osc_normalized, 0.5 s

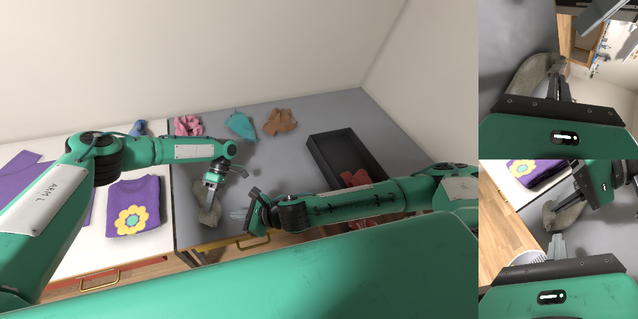R 366 -54 872, 38 66 -65, 87 -50 1, 0. L 415 28 854, -75 42 -50, -44 24 86, 4. Base. Head -12 54. Camera 127 -17 1512, 57 -12 -81, -21 -98 0

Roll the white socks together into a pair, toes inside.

[0.018, 0.015, 0.003, 0.000, 0.000, 0.000, 1.00, 0.003, 0.001, -0.064, 0.000, 0.000, 0.000, 0.92, 0.000, 0.000, 0.000, 0.000, 0.000]
